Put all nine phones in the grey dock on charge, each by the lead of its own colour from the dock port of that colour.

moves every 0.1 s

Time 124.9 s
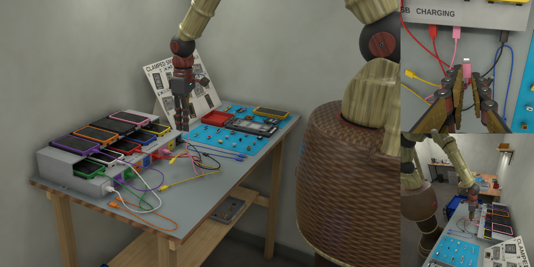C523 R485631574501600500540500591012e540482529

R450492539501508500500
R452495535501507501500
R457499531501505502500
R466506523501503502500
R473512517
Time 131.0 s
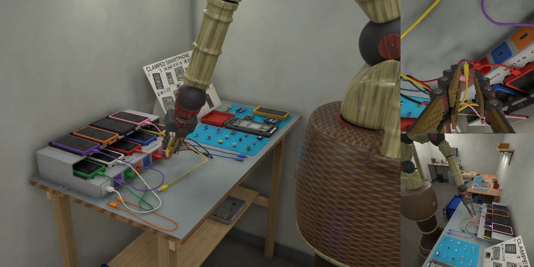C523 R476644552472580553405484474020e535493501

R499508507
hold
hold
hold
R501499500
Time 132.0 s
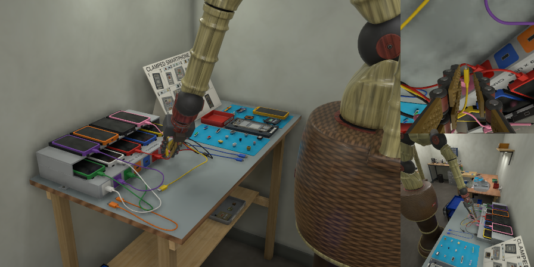C523 R474649555472580553405484474020e534497504

R499503503
R500501502
hold
hold
hold
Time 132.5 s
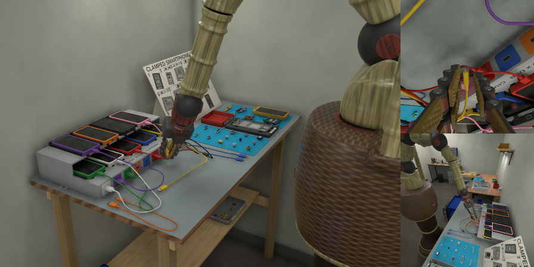C523 R474650556472580553405484474020e533499504

R502498501500500500481
hold
hold
hold
hold
hold
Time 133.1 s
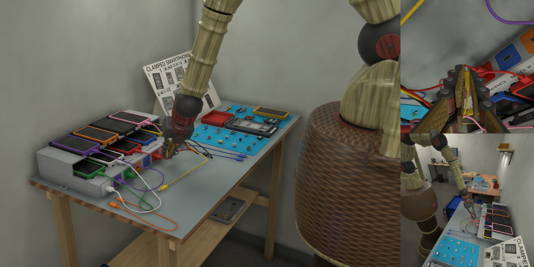C523 R474650556472580553405484474008e533499504

hold
hold
hold
R501498500
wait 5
R502498501
hold
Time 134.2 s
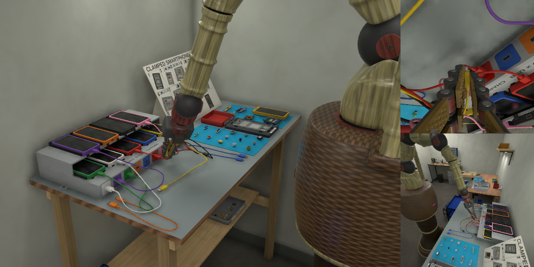C523 R474650556472580553405484474007e533499504

hold
R502499500
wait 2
R505490495
R509480490499501500500
R513470484493503499500
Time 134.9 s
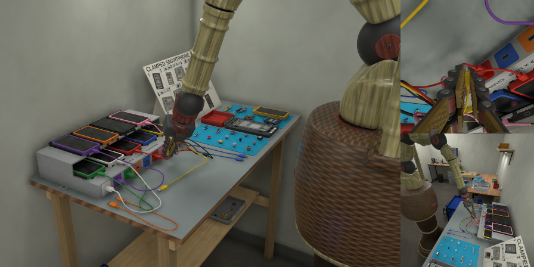C523 R475647555472580553405484475007e535495503

R517465482487505496500
R518462482483506495500
R518465481482506495500
R518475475482506496500
R518486468484506498500
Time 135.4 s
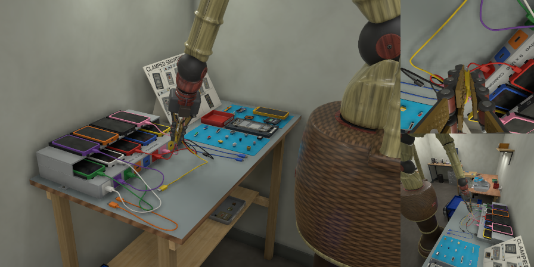C523 R483631544481593532402485488007e538472505

R516504465489506500500
R513517464493505502500
R512526464495504504500
R510526466496504505500
R511527467496505505500
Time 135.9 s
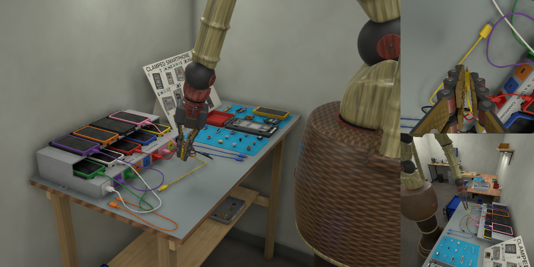C523 R489639527480596522402480498007e541476499

R510528469496505506500
R509529473
R507529480
R504524489
R502519496
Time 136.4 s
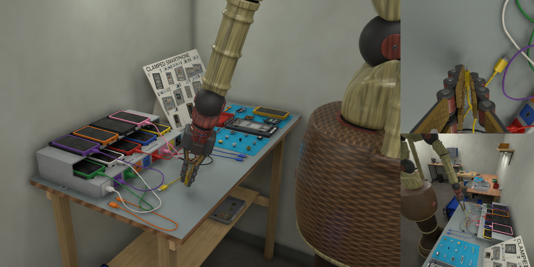C523 R492654515477595520403476504007e547491491

R502510499
hold
hold
hold
hold
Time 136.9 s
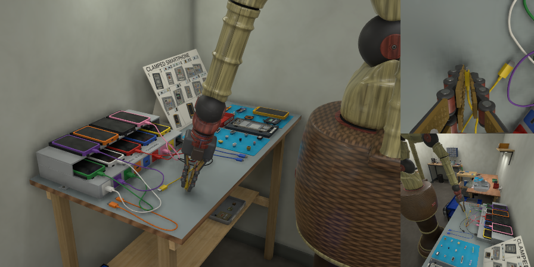C523 R492656514476595519403475503007e548494491

R501500500
R501501500500500500515
hold
R501499501
hold
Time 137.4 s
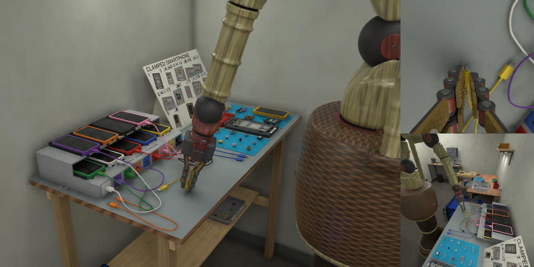C523 R492657514477595519403475503008e547494491

hold
hold
hold
hold
hold
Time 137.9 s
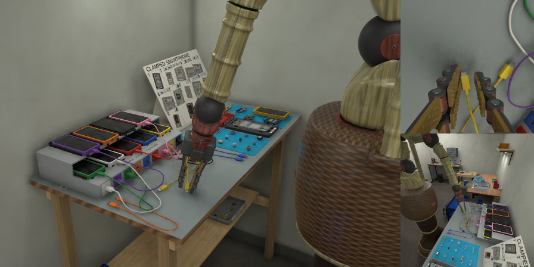C523 R492657514477595519403475503022e547494491

R501494502499500499500
R500491505499499498500
R500491507500498494500
R500495508500497491500
R499497508500497489500
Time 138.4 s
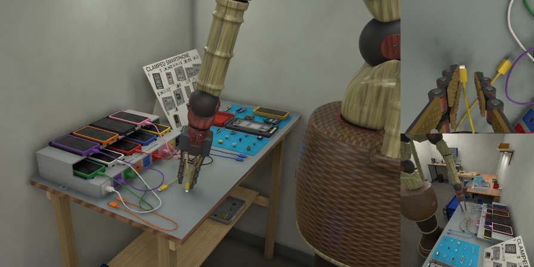C523 R491654517483597518402482501022e537489495

R500499508500497489500
R501498509500496489500
R500496509500496490500e471498510
R500496506500498493500
hold
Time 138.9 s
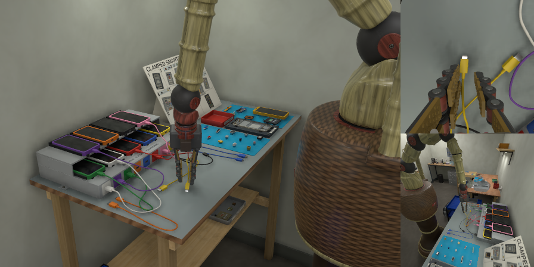C523 R491654521499598518400500496022e520485500

hold
hold
hold
R501499501
hold
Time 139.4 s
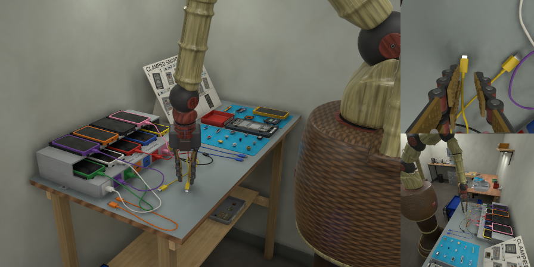C523 R490654521500598518400501496022e520485500

R502499501
hold
hold
R503500498507502500500
R504500496515504501500
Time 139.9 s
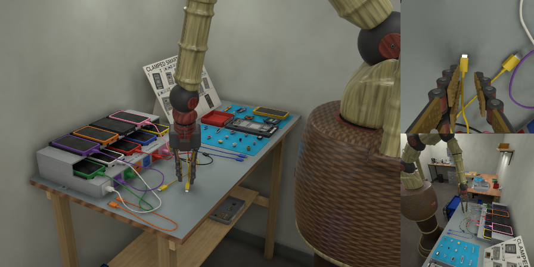C523 R491654521500598520400501497022e520486499

R503500494519505502500
R503500494522506503500
R503501496526507503500
R503503498522506502500
R501506502512503501478
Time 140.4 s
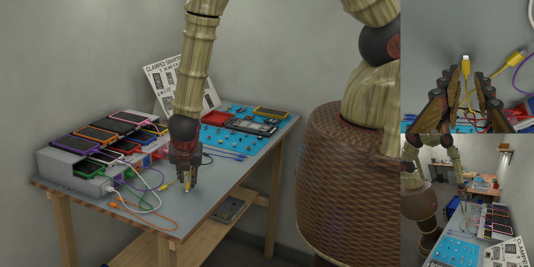C523 R492655518501584555400497507022e520497479

R501505504
R502502504
hold
hold
hold
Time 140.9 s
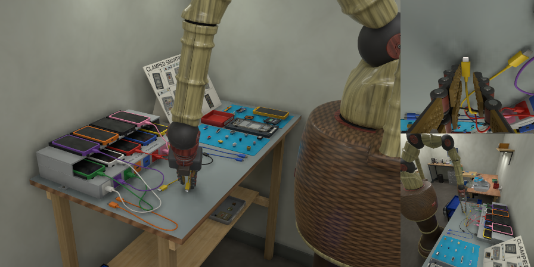C523 R492657519501582557400496507015e519499478

hold
hold
hold
hold
hold
hold
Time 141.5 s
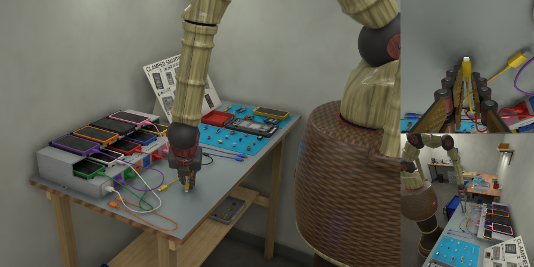C523 R492657519501582557400497507012e519499478

R502498500500500500510
R502498500500500500506
hold
R501499501
hold
hold
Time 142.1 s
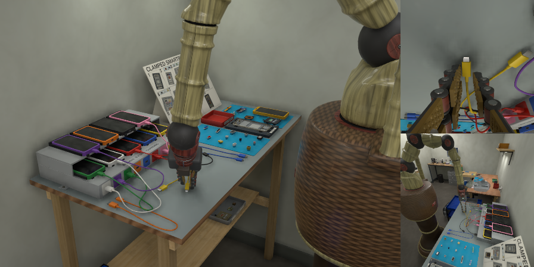C523 R492657519501582557400497507018e519499478

R501498500500500501500
R502498498500498504500
R502498497500496506500
R503498497500497505500
hold
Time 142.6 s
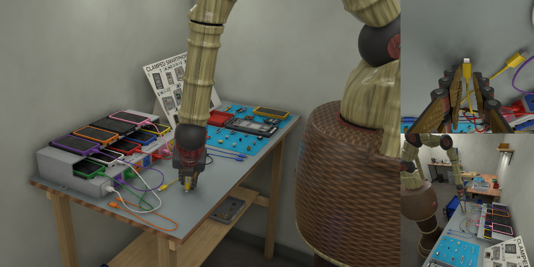C523 R492657518494582557401491504018e521499478

hold
R500499501500500500483
hold
hold
hold
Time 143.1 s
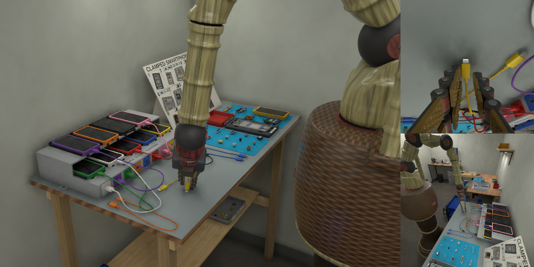C523 R492657518494582557401491504018e521499478

hold
hold
hold
hold
hold
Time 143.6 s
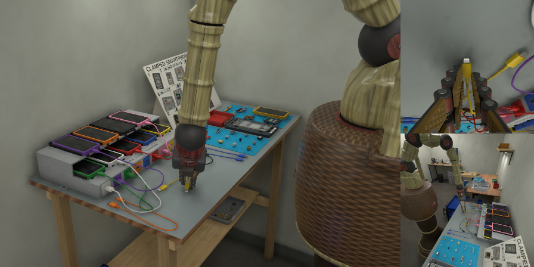C523 R492657518494582557401491504012e521499478

hold
R502486502
R503475504500501500500
R506471510496509502500
R510476517493518503500
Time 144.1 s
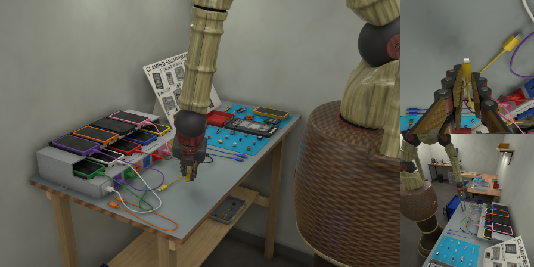C523 R493649520497584555401489511012e524492479

R513479527489528504500
R516479533486534504500
R518479536485536505500
R518479537485537505500
R517479537486537505500
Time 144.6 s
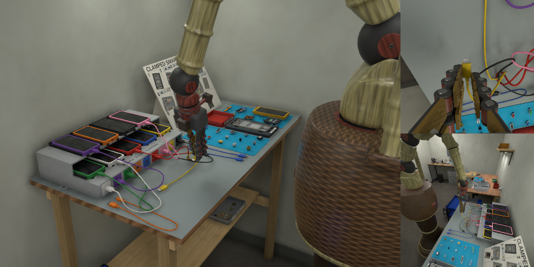C523 R501639537515594529426491566012e530478500

R514480538486537506500
R509483542488537506500
R502487546491537507500
R492492550496538507500
R485497554499539508500
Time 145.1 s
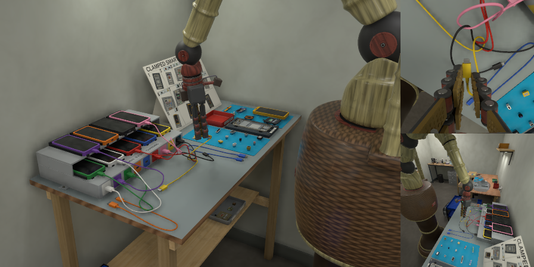C523 R501633560513599504482499598012e538475523

R481500557501538508500
R480500557502538508500
R481501550502538508500
R482504541501536507500
R477513535501524505500
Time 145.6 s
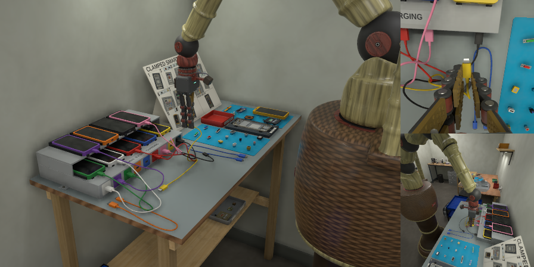C523 R491635586502600500546499589012e540484538

R471521530
R470526520501502501500
R473525511
R481519505
R487511503
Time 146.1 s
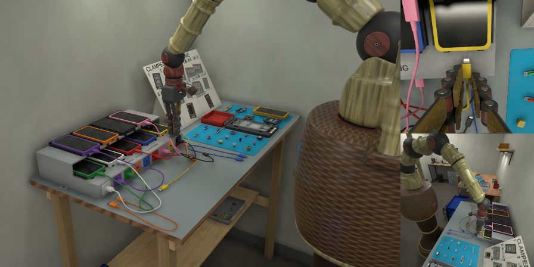C523 R478647595501600500550499587012e533501544

R494503501
R499500499
hold
hold
hold
hold
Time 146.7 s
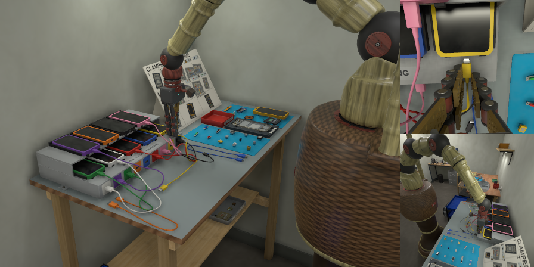C523 R477648595501600500549499587012e532503545

hold
R501498498
R501497497
hold
R500498499
hold
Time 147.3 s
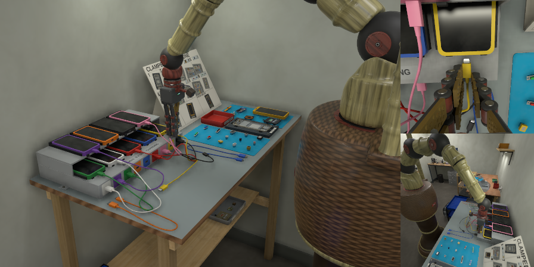C523 R477648594501600500549499587012e532503544

hold
hold
R500498500
R498498501
R496498502
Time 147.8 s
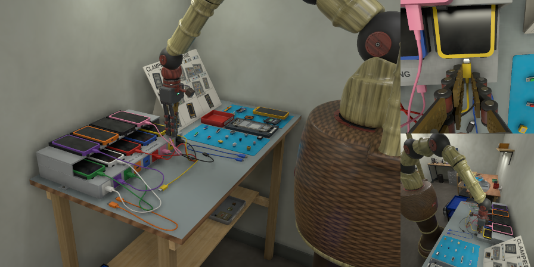C523 R476648595501600500549499587012e532503544

R496498502
R498498501
R499497500
R498497501501500501500
R496497502
R494496503
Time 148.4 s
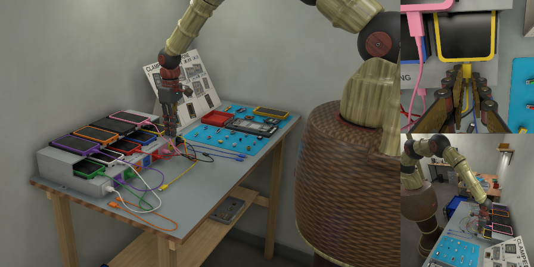C523 R475648595501600500549499587012e531505545

R492496504
R491496505502500502500
R490495506
hold
hold
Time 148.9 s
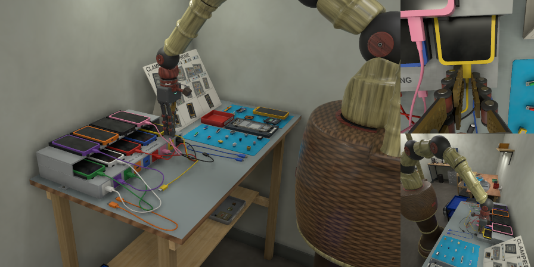C523 R474648596502600500549499587012e530507545

hold
R498497501501499502500
R501498499501499502510
R502498499501500501508
hold
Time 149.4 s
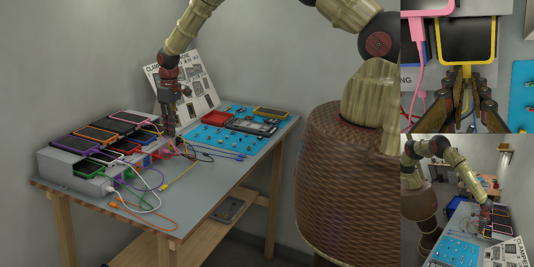C523 R474648596501600500549499587012e531505545

hold
hold
hold
R501497499
R501492498
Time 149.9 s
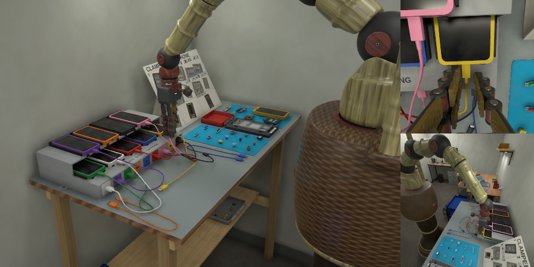C523 R474647596501600501549499587020e531505545

R503487497
R512486492
R523490486
R535493480
R542495475500501500500
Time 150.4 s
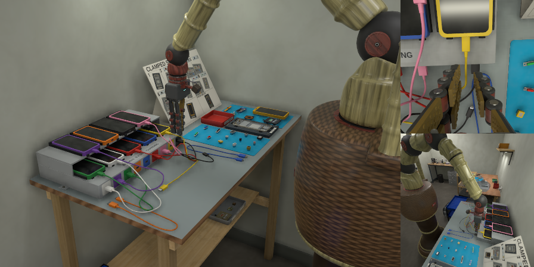C523 R484643590500600501549499587020e535495542

R546504472499508499500
R544514470499515499500
R540521472500518499500
R534521476500518499500
R528518480500517500500
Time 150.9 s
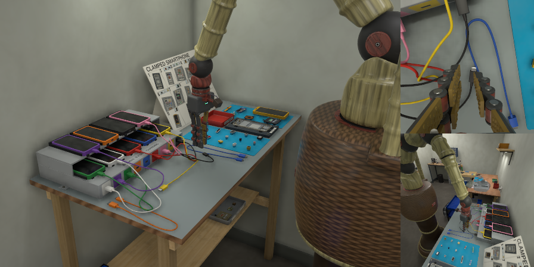C523 R504651577501600501570499572020e540490541

R524515484500515500500
R518512488500509500500
R512509491
R506505495
hold
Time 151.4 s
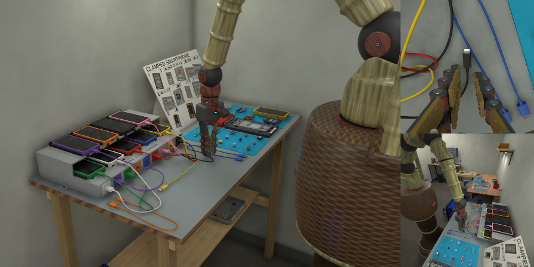C523 R511657572501600500577499564020e541492541

hold
hold
R503499496500501500500
R504500494
R504503495
R502505498
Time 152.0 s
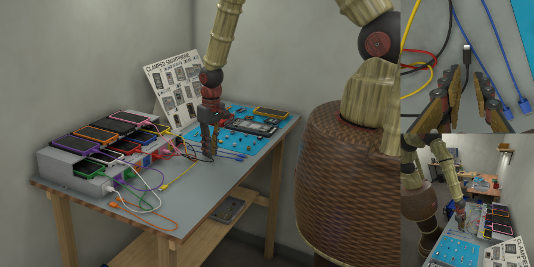C523 R512657571501600500578499563020e541492541

R501506499
R500505500
R497502504
R494499508
R492498510
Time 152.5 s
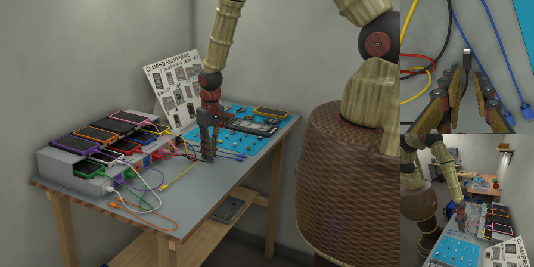C523 R510660572501600500578499563020e540495542

R494499507500501500481
R497500504
R499501501500500500500
hold
R501501499
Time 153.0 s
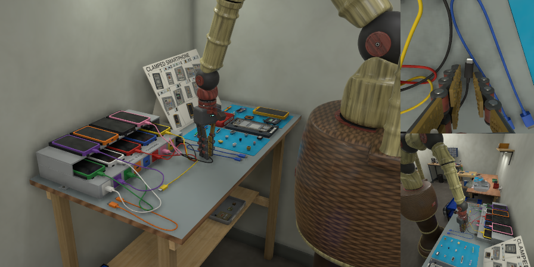C523 R508660575501600500578499563016e540496543

hold
hold
hold
hold
R502488499
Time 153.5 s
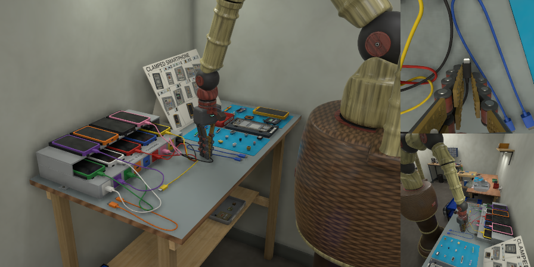C523 R508660575501600500578499563012e540496543

R501474499
R495457497500496500500
R490448492500491500500
R481444487500484500500
R473446484500479500500
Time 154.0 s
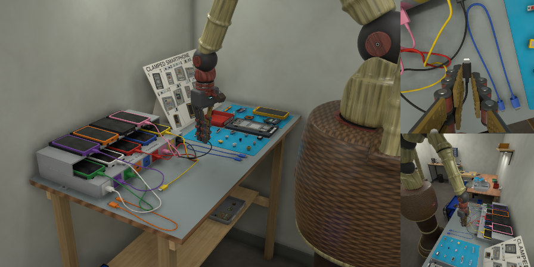C523 R505641572501600501570499571012e544481535

R461454485499478500500
R451464489499481500500
R442478495499488500500
R438489499500495500500
R438496502500498501500
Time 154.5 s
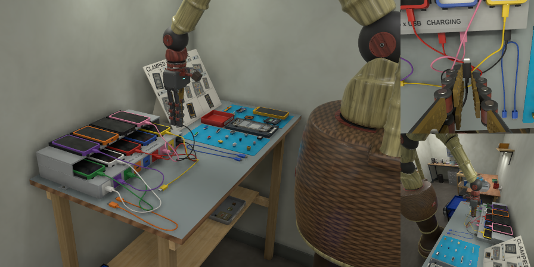C523 R480626568502600500550499587012e536478527

R439498503
R442502503
R448509504
R462518505501499501500
R475524506
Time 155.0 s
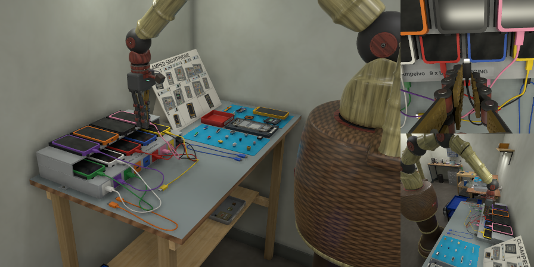C523 R452630570502600501548499588012e523495527

R486521506
R491514505500500502500
R496505503
hold
hold
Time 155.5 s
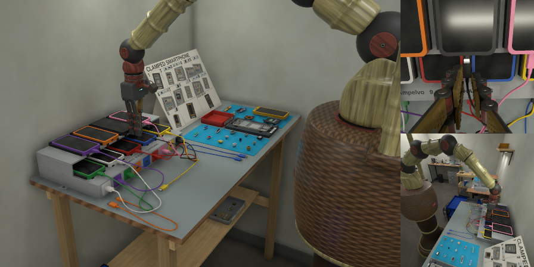C523 R446637572500600501548499588012e520503528

hold
hold
hold
R502498501
R502498502
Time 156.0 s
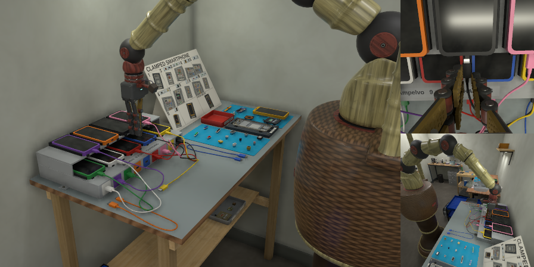C523 R447637572500600501548499588012e520503528

hold
hold
hold
R500498501
R499498502
R498499502500501500500
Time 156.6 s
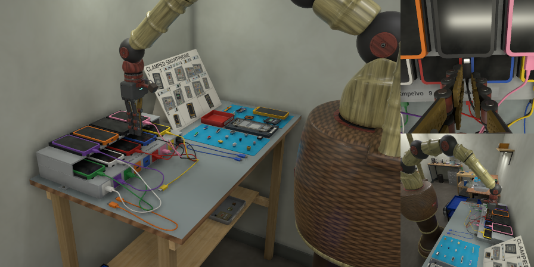C523 R446637573500600501548499588012e519504529

R497499502
R498498502
hold
R499497502
R497497503501500501500
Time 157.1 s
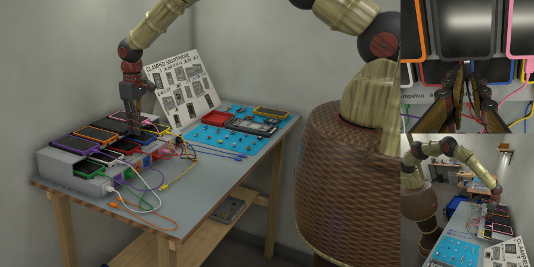C523 R445637573501600501549499587012e519505529

R495497504
R493496505501500502500
R493496506
R495496505
hold
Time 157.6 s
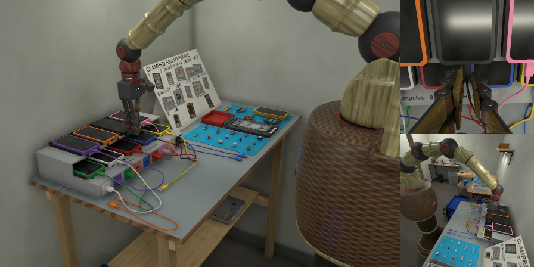C523 R444637574501600500548499588012e518507529

hold
R498497502
R502498500501500501510
R502498500501500501507
hold
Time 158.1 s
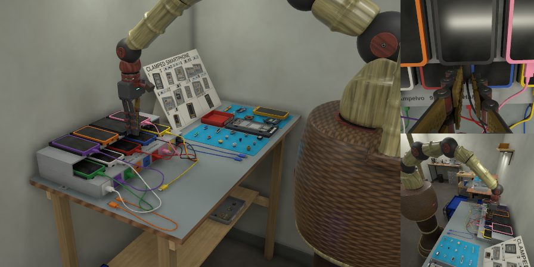C523 R443637574500600501548499588015e518507529

R503498500
R504497499
R504492499
R505487498
R514485492
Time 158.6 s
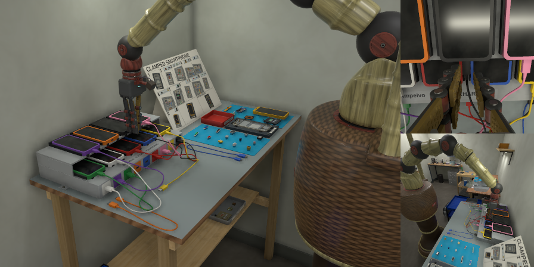C523 R445634573500600502548499588019e519503528

R528489484
R540493474499500500500
R545498467499498499505
R536503470499485499500
R522507476500471499500
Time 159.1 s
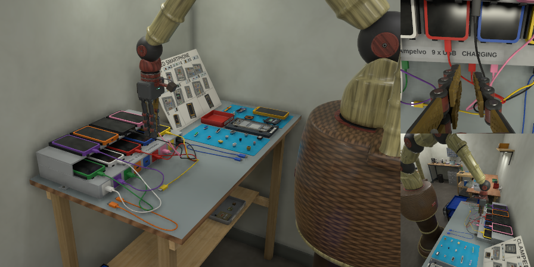C523 R463633560500600501537499593019e526488523

R515513477499463499500
R516518473499461499500
R520520469499461499500
R521519467500461500500
R521518467500461500500
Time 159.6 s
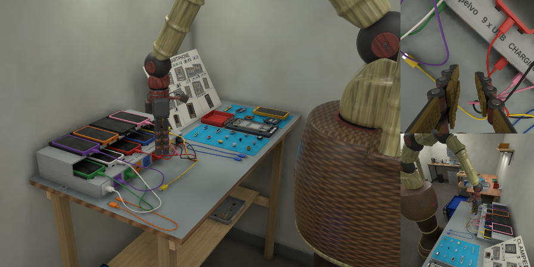C523 R471643545500600501470499595024e526487518

R520519468499461500500
R517517473499461500500
R514514478499462500500
R513513481500470500500
R512513482500479500500
